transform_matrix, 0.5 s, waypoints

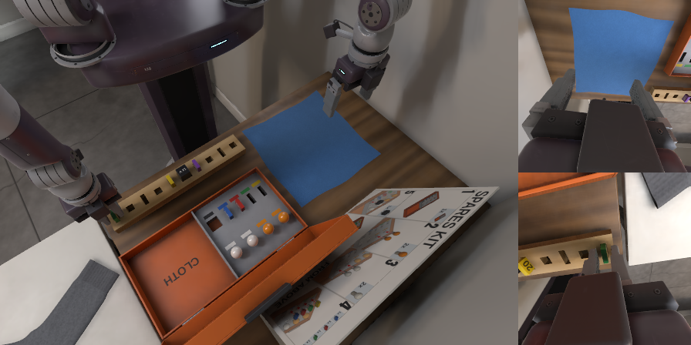R 313 -312 48, 0 0 -100, 13 -99 0, 23. L 393 266 192, 0 0 -100, 0 -100 0, 94. Base. Camera 698 -140 710, -41 24 -88, 50 87 0
right matrix: 0.991 0.132 0.004 0.313 0.132 -0.991 0.001 -0.312 0.004 0.000 -1.000 0.048; gripper: 0.023
left matrix: 1.000 0.000 -0.002 0.393 0.000 -1.000 0.001 0.266 -0.002 -0.001 -1.000 0.192; gripper: 0.094
base: 0.000 0.000 0.000

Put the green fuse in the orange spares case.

right matrix: 0.991 0.130 0.000 0.312 0.130 -0.991 -0.006 -0.312 -0.001 0.006 -1.000 0.041
left matrix: 1.000 0.000 -0.001 0.393 0.000 -1.000 0.000 0.266 -0.001 0.000 -1.000 0.192
